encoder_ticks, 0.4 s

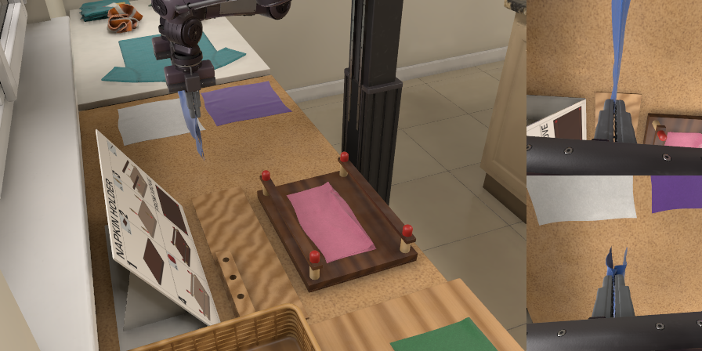R joints 7 -3 -23 98 1 -106 113, 455 -57 213, 1 1 -100, -100 1 -1, 2. L joints 78 37 -100 96 -73 -12 57, 457 148 214, 1 -1 -100, -100 2 -1, 2. Torso joints 915. Base. Camera 620 1270 814, -23 -78 -58, -95 32 -5
2132,2010,1783,3165,2058,847,3337,2,2932,2467,916,3138,1215,1915,2693,2,915,0,0,2048

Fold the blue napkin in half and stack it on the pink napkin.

2107,2016,1773,3218,2047,816,3356,5,2962,2488,893,3201,1210,1924,2736,0,916,0,0,2048
